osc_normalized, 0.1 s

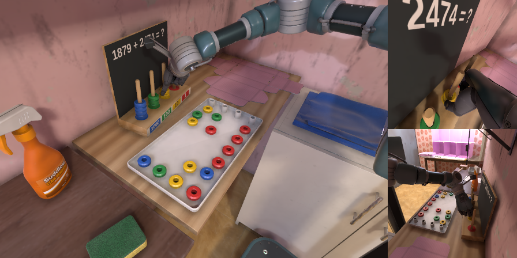R 677 -19 65, 31 21 -93, 55 -84 0, 18, tips 15 24 124, 15 68 125, 6 45 63, -10 42 56, -22 42 51. Camera 170 425 457, 48 -59 -65, -74 -67 6

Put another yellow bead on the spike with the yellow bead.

[-0.001, 0.000, -0.002, 0.000, 0.000, 0.000, 0.95, -0.008, -0.036, 0.012, -0.004, 0.031, 0.007, 0.000, 0.000, 0.000, 0.000, 0.000, 0.000, 0.000, 0.000, 0.000]
